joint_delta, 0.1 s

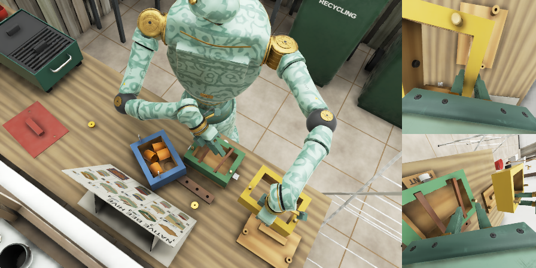R joints 63 14 -63 116 71 -87 -43, 453 106 142, 27 67 -69, 36 60 72, 30. L joints 106 35 -92 61 -123 110 55, 646 302 158, 0 0 -100, 91 -42 0, 22. Torso joints 226. Base. Camera 940 78 1175, -47 -5 -88, -22 97 7

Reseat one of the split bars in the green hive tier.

R463476491473436549467500 L502496497496499505497478 B500500500
